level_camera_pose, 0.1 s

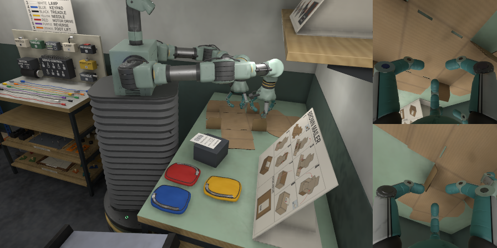R 382 545 1078, -2 99 10, 9 -10 99, 46, tips 0 -31 133, 27 15 132, -27 15 132. L 294 573 1206, 2 99 -16, 61 12 78, 46, tips 0 31 133, 27 -16 133, -27 -15 132. Base. Camera 645, 0 49 87, 100 -1 0
R596636520498599510509490599046t500500500i500500500m500500500 L573643551502599484561512578046t500500500i500500500m500500500 B500500500

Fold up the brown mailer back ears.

R596638519497600501509499600046i500501500m500501500 L569655549502599490574505567046m500499500
